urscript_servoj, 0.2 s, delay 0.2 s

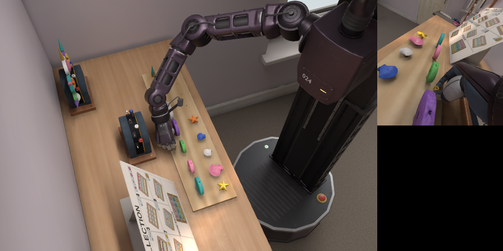R joints 60 54 -94 69 131 -43 -66, 471 -253 25, -19 12 -97, 57 82 -1, 3, tips 13 28 105, 13 50 105, 6 37 60, -8 34 54, -18 33 49. Torso joints 695. Base. Camera 863 303 1215, -34 -42 -84, -77 64 0
servoj([1.0453, 0.9497, -1.6490, 1.1994, 2.2871, -0.7584, -1.1460])
rq_move(246)
set_thumb([0.013, 0.028, 0.105])
set_index([0.013, 0.050, 0.105])
set_middle([0.006, 0.037, 0.060])
set_ring([-0.008, 0.034, 0.054])
set_little([-0.018, 0.033, 0.049])
set_torso([0.695])
set_base([0.000, 0.000, 0.0000])

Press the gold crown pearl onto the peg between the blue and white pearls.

servoj([1.0743, 0.9776, -1.6530, 1.2497, 2.2643, -0.7628, -1.1033])
rq_move(255)
set_thumb([0.013, 0.034, 0.103])
set_index([0.014, 0.045, 0.103])
set_middle([0.006, 0.037, 0.056])
set_ring([-0.008, 0.034, 0.051])
set_little([-0.017, 0.033, 0.046])
set_base([0.000, 0.000, -0.0002])
